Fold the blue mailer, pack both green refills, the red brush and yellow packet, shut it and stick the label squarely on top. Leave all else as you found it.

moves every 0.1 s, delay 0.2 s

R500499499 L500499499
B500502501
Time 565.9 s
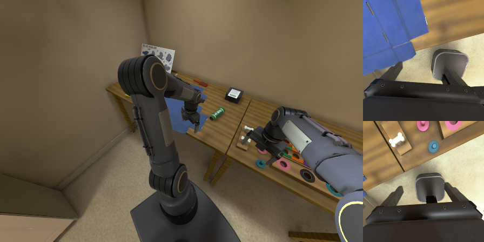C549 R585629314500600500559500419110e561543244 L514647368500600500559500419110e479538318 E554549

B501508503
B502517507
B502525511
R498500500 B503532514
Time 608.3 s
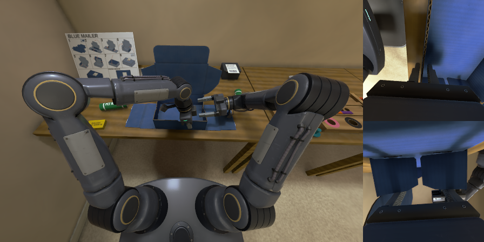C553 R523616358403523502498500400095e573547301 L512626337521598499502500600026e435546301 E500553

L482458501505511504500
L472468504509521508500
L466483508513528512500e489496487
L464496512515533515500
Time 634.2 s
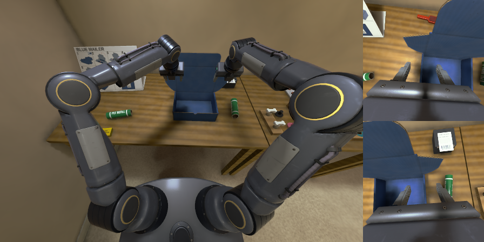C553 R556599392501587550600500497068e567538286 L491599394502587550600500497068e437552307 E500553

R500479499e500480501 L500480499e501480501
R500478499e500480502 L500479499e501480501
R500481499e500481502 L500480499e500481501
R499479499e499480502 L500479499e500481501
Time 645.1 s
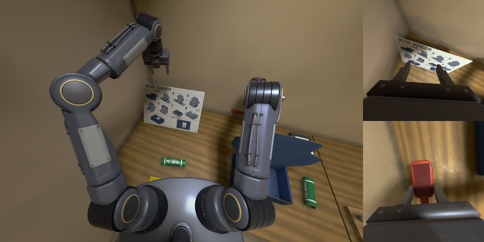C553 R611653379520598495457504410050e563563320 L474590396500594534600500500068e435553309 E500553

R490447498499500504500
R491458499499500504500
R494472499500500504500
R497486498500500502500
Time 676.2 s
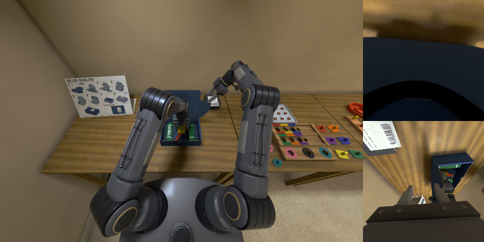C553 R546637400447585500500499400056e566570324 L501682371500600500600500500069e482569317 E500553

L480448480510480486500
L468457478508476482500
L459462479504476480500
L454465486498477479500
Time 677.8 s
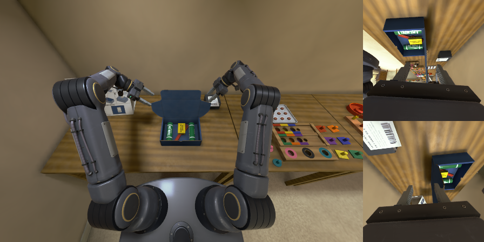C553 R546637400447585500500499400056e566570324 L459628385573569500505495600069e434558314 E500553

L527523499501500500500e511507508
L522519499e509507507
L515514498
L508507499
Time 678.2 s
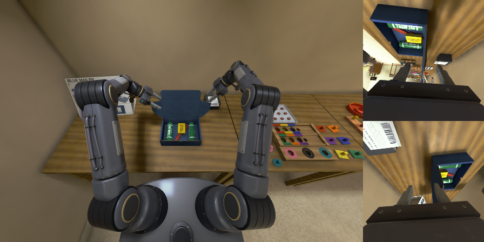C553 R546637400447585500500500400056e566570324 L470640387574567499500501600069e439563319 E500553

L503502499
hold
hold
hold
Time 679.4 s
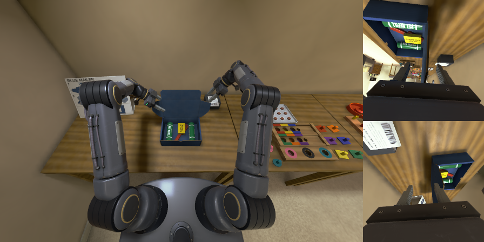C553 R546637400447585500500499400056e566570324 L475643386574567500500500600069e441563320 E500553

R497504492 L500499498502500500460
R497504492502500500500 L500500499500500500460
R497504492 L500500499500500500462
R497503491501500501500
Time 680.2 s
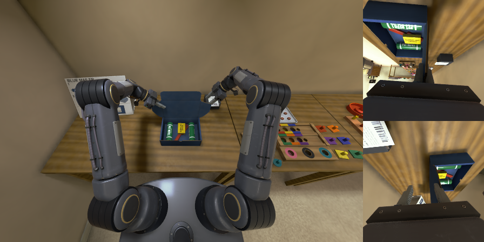C553 R543641394445584503500503400056e567563319 L475643385574567502500496600003e440561318 E500553

R484500481500499512500
R479500484500499513500
R476500487500500513500
R475499490500500512500
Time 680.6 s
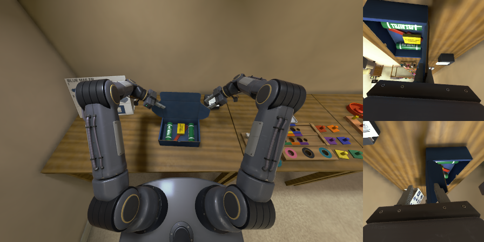C553 R540641386433574503500504400056e573561315 L474643385574567501502496600002e440562319 E500553

R476499493500500512500
R476499500500499512500
R478499506500499512497
R487499505500500508497
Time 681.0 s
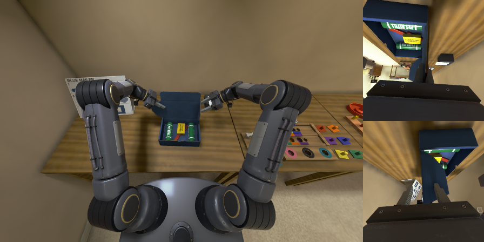C553 R531642382421561503500504400056e576562315 L474643385574567502501496600002e440562319 E500553

R494499502
hold
R498499499500500500497
hold
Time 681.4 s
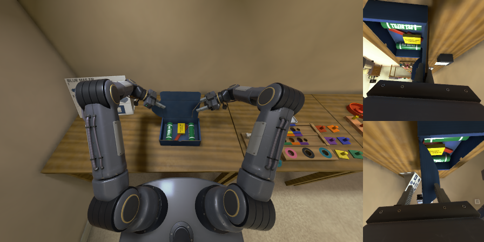C553 R525642384414552502500504400056e577566318 L474643385574567502501496600002e440562318 E500553

hold
R490498500500498503460 L502498499500500500540
R483497501500497505460 L502498499500500500540
R486497501500498504461 L502499499500500500540
R494498500 L501499499500500500540
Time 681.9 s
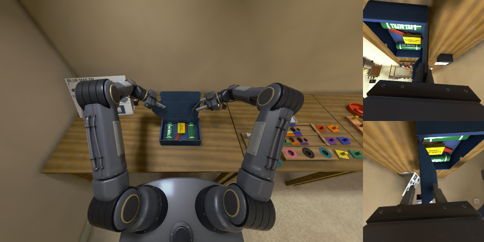C553 R524641384414550501502504400039e577567319 L474643386574567502500496600002e440562318 E500553

L501499498500500500532
L499499498500500501500
L486498493500499508500
L471496488500499516500
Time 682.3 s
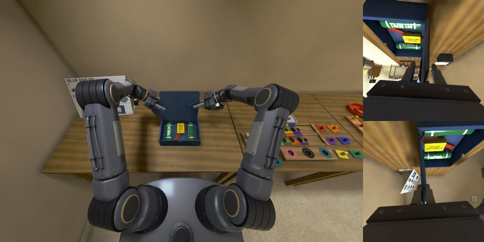C553 R521641385412547499503504400008e576569320 L475643385574567502500496600042e440561318 E500553

L464494486501499521500
L466494485500499520500
L479496480500500510500
L493500477500500500500
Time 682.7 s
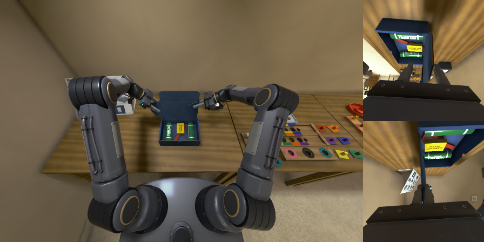C553 R520641385412547499503504400007e576569320 L465642382559581504500496600054e443555313 E500553

L505501476500500495500
L514501478499501494500
R501499501501503501500 L522501481500502493500
R498500499504505501500 L528503484503502492500
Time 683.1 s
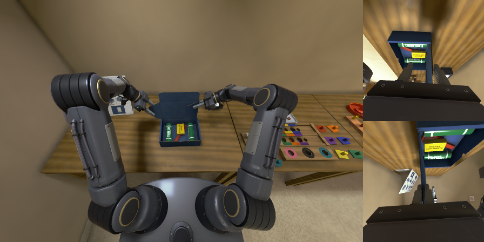C553 R520641384412548496506504400007e576569321 L460641373554584505499495600055e441549306 E500553

R496501489512504501500 L524509483511503492500e493495491
R497503479520503501500 L514514480519503491500e482495488
R497506473523501500500 L508516479523503492500
R497508475522500500500 L504517480523503494500
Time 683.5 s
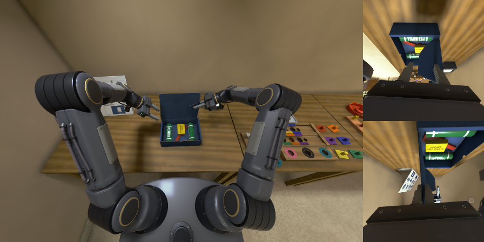C553 R521641382412547501505512401007e578567318 L468643367562578510500488599054e439546302 E500553

R498510476522500500500 L503520481522503494500
R499512477522500500500 L503521482521503494500
R499514479521500500500 L503523484521504495500
R499515481520500500500 L501521486521504496500
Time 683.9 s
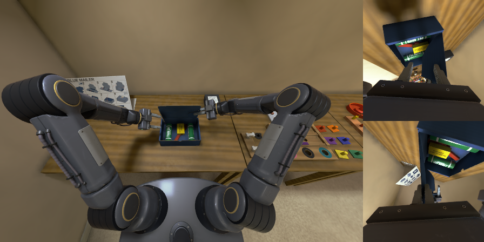C553 R521644372412544518503544410007e587561310 L469651359570564532500456590054e426547299 E500553

R499512485515500500500 L492506491516502499500
R499507490509500500500 L484487495510500501500
R499504494 L485467500505498503500
L490455505502496504500
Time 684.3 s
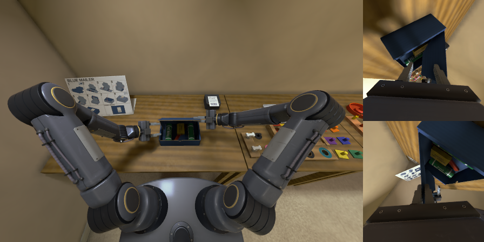C553 R521650364412536530503568427007e596565306 L468659353574550545500433574054e416555302 E500553

R500501499500499500500 L499450508501496504500
L507450509500495505500
R500500499500500500500 L517456508500495505500
L527463507499495505500
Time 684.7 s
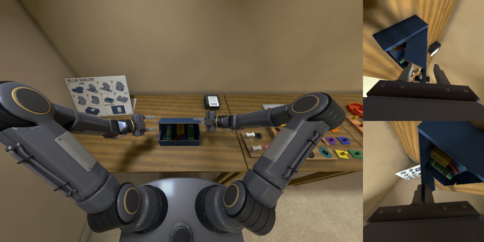C553 R520651364412535531503571429007e597566307 L463641355569551551500429570054e419543286 E500553

L537474504495495505500
L550483499491496504500
L547494497488496504500
L544497496487497503500
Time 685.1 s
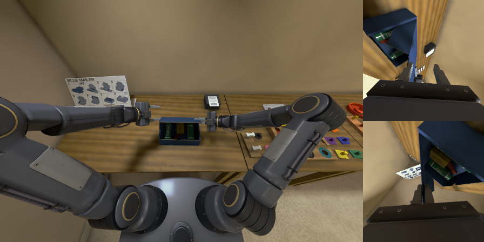C553 R521650364412535531503571430007e598566307 L474625358561559554501432573054e424536273 E500553

L544498496485497503500
L548498494483496504500
L547501492485497504500e550496507
L540505490491498502500
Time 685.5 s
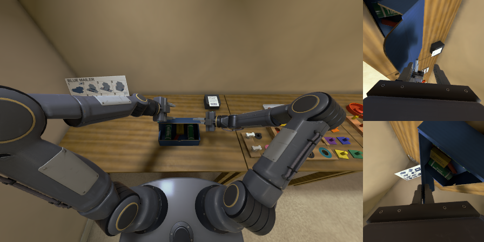C553 R520651363412536531504571430007e597566307 L494624357555571544501447585054e436534276 E500553

L527510487496499501500
L511513484
L502517483
R500500500 L499521485
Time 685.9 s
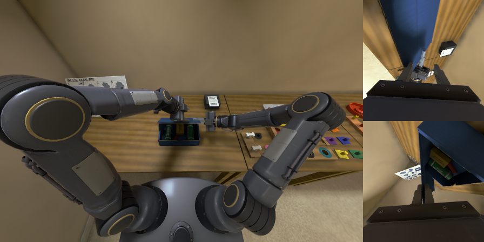C553 R520651363412536531504571430007e597566307 L511626353550580534500461592054e452533278 E500553

L499526489
R500499500500501501500 L499530493500500500500
R500500499501501502500 L499531498501500500500
R499501497503501502500 L499530503502501500500
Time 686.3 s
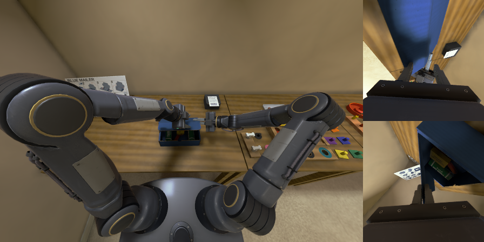C553 R520651363412536531505572430007e597566307 L512634349550580534500460592054e451534281 E500553

R499502496504500501500 L499528506503501500500
R499503494505500501500 L499526509504500500500
R499505492506500501500 L499523509505500500500
R498507491508499501500 L499522509506500500500
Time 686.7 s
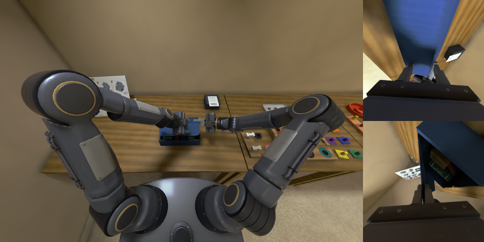C553 R520653362412534534504575434007e599568307 L512647350550578536500458591054e445540295 E500553

R498509491510499501500 L499520506507500500500
R498511490512499501500e511521504 L499519502508500500500
R498511490512499501500 L499517498509499500500
R498510490511498501500 L499515497509499500500
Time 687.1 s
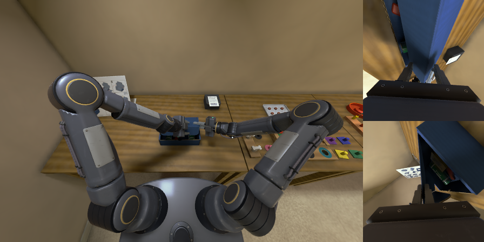C553 R521656360413529539504584446007e604575307 L512656353550576542501451587054e436552308 E500553

R498510491511498501500 L499513496508500500500
R498510492510498501500 L499512495508500500500
R499508494508498501500 L499508496506499500500
hold
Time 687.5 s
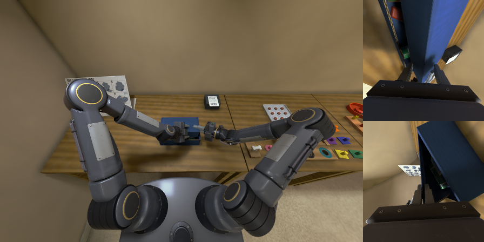C553 R520661357413522544504592462007e609584308 L512663351550571550501442581054e430563317 E500553

L500499501502500500500
R499500497
L499499501
hold
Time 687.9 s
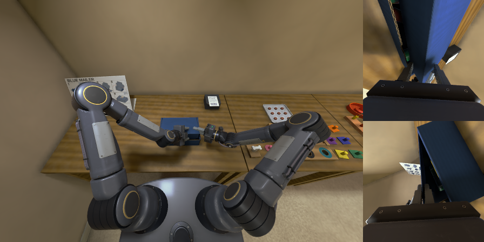C553 R520663356412518544504595468007e611588308 L512665349550568554501438578055e430567320 E500553

hold
R499501497501499500518 L497499496500500499515
R499502497502499500500 L494499491499500499500
R500502498 L493499488499500500500
R504500497 L493500489499499501500
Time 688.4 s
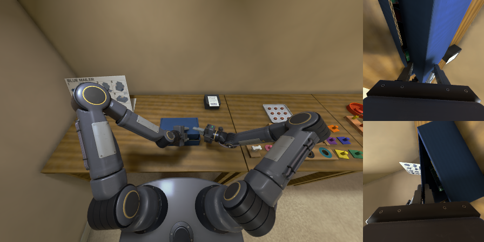C553 R520664356412518544504595469007e611588308 L511666348550568553500438579056e429568320 E500553

R520496490 L496501493
R536492482 L498502495499500500500
R544490477499500501500 L498503497
R543490477497500499500 L499503498
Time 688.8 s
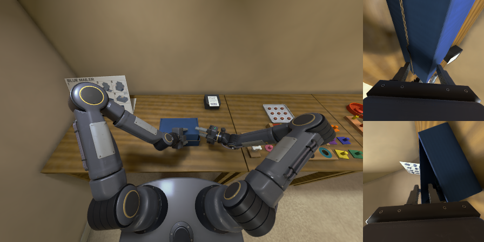C553 R526663353412517544504595470025e612588306 L509666345550569553500439579070e428567319 E500553

R535494483489498492500 L499502498
R527498490481497484500 L499502498
R522499497478500480500 L499503498
R521499503480503480500 L499504498
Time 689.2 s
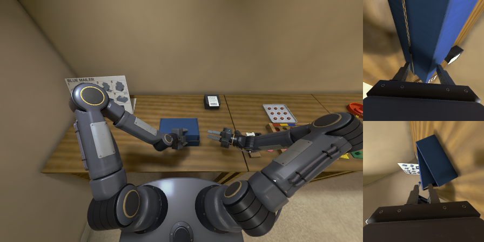C553 R543660345413529540512591459025e613574295 L509667344550569552500440580070e427568320 E500553

R519499508482505480500 L499508497
R517499512484507480500 L499512496
R515500515487509480500 L499514496
R514501517489510479500 L499513497
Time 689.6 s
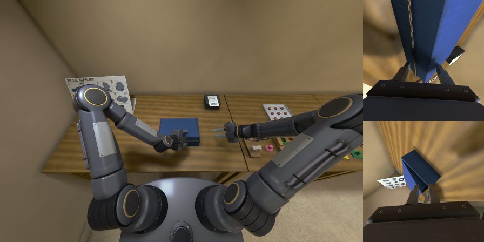C553 R552660347429564530533568434025e599555292 L509670344550569552500440580070e428571322 E500553

R512501518491511480500 L499511498
R511502519494513480500 L499511498
R510503521497514479500 L499511498
R508503523500515479500 L499509498
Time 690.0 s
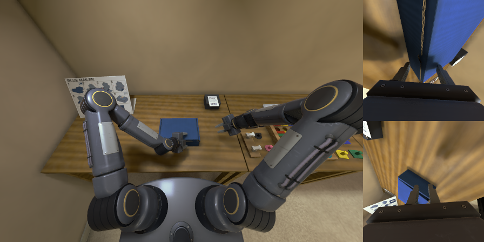C553 R559661355457586527539545420025e585547293 L509675343550569552500440580070e428577326 E500553

R508504528504518478500 L499505498
R508505532510519477500 L499501498
R508504538518519478500 L499492498496500500500
R507504541525517481500 L499481498493500500500
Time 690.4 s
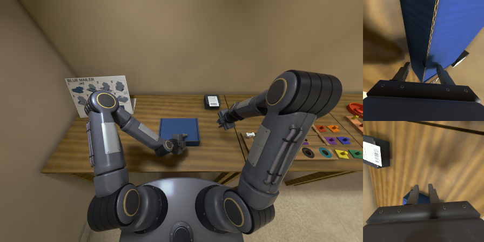C553 R563663367494593536531536412025e564544299 L509678343550569553500439579070e428582328 E500553

R506504537527513486500 L500474500493500501500
R505504531526508492500 L499475502492500501500
R505505528526503499500 L497479507491500502500
R505504527526498503500 L495483511491500502500
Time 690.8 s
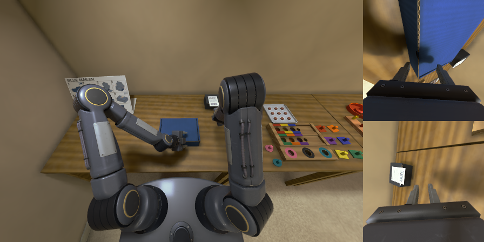C553 R566664383525573564524559423025e539551309 L509670342549574546500447585070e428571322 E500553

R505503527526494508500 L495487514492499502500
R504503527526491512500e548537527 L493490515493499503500
R505503525524488516500e549539522 L493491516493499503500
R505503521521486518500e548539516 L492491517493499503500
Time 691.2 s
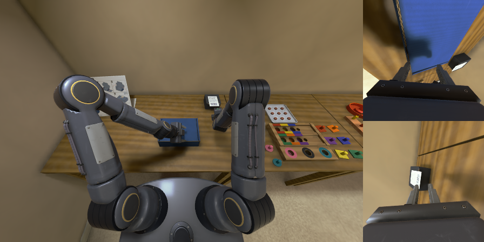C553 R567665396518545588521585452025e552562320 L506664348547580537501458591070e434555311 E500553

R505503515515487517500 L492491517493499503500
R503503510510489513500 L492492516493499503500
R502502505505493507500 L491492516493499503500
L491492516493499503500
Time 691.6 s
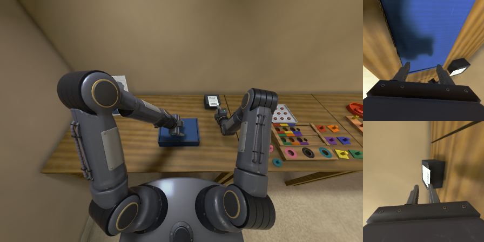C553 R568666405493521598505598480025e570577327 L503660355543586528501468595070e450545303 E500553

L491492515493500503500
L491492516493500503500
L491492516493499503500
L491492516493499503500
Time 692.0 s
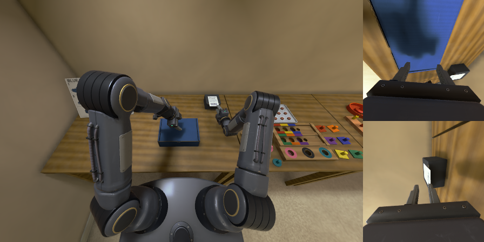C553 R569666406488518598502598482025e574581327 L500657363539590519502479598070e462545301 E500553

L491492516493499503500
R499499499 L492492516493499503500
L492492516493499503500
L492492515494499503500
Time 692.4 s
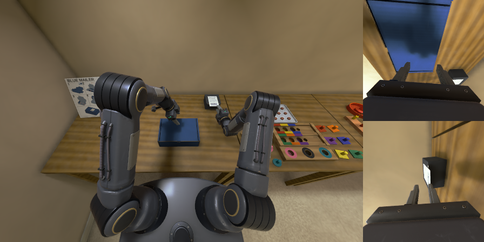C553 R569667406488518598502598482025e574581327 L496653370535593509501490599070e467548304 E500553

L493493512495499502500
L495494509496500501500
L497497505498500501500
hold
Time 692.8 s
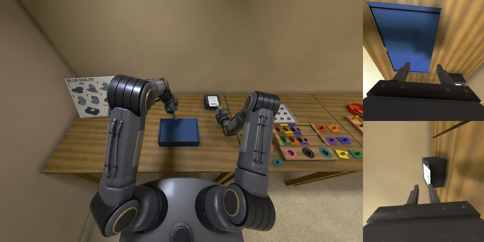C553 R569667406488518598502598482025e574580327 L493650376531595501500499600070e470553308 E500553

hold
hold
R498510512501501500500
R496520524 L499499499
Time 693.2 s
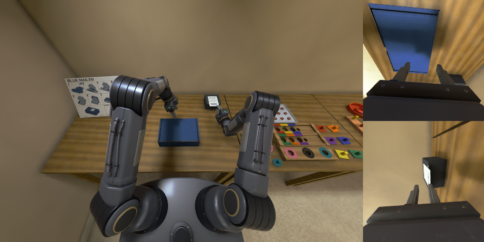C553 R569667406488518598502598482025e574580327 L493650377530595500500500600070e470554310 E500553

R495519526500501500500
R496511522
R497505519
R498503516
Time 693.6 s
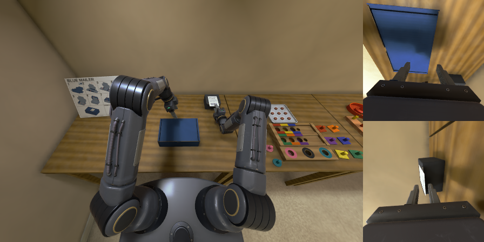C553 R567673415489517598502599483025e573589331 L493650377530595500500500600070e470554309 E500553

R499501509
hold
hold
hold
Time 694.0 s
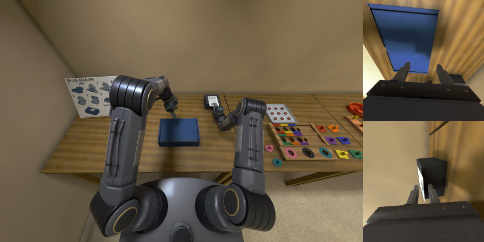C553 R567675421490517598502598483025e572593332 L493650377530595500500500600070e470554309 E500553

R499498499500500500476 L493499495500499500460
L488499492500499500460
L490499494500499499460
hold
R500499499 L499499499500500500460
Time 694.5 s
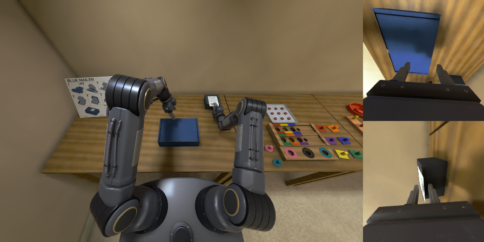C553 R567675421490517598502598483025e572592332 L490650375531595500499500600070e469553308 E500553

R500497499 L500499499500500501460
R500496499e496496500 L500500499500500500463
R500488498
R501478493 L499499499
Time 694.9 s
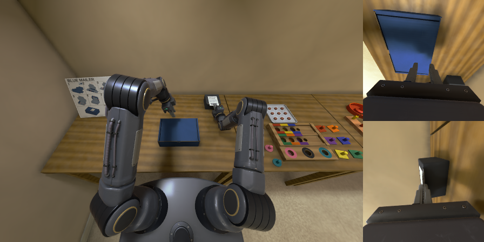C553 R567674421490517598501599483000e572592332 L490650375531595500499500600030e468552308 E500553

R500472485
R492471478
R482475472498500500500
R468483467497500500500e483473490
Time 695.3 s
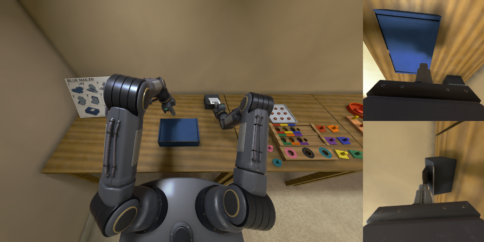C553 R567664417490517598502598483000e572584329 L489650375531595500499500600000e468552308 E500553

R457492465498500500500e476481495
R452495465498500500500e474486497
R452494464
R452493463
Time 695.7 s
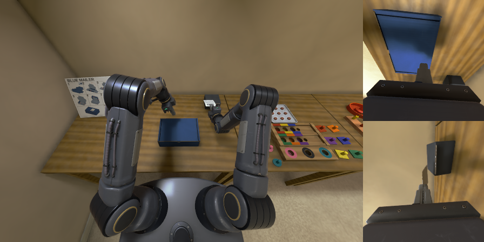C553 R552658403490521597502598479000e566571325 L490650375531595500499500600000e468552308 E500553

R453493463
R454494463e469493497
R453494462
R453496461501499500500
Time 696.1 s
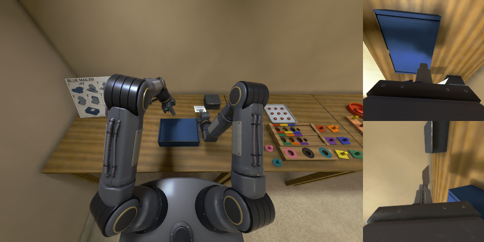C553 R532656387490522597502598478000e555567323 L490650375531595500499500600000e468552309 E500553

R455498461
R455502461502499500500
R457506463503500500500
R464509469503500500500e459520500
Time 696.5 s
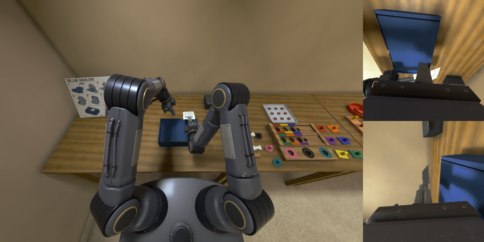C553 R512654370489521597502598479000e540567322 L490650375531595500499500600000e468552309 E500553

R474509478
R486506488
R496502496501500500500
hold
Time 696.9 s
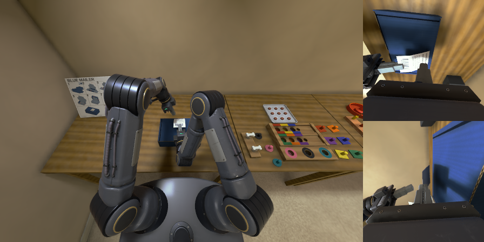C553 R498658358489518598502598482000e524574322 L490650375531595500499500600000e468552309 E500553

hold
R500503497499500500500 L503504498
R501509495497500500500 L507510497
R501515492496500500500 L510516495
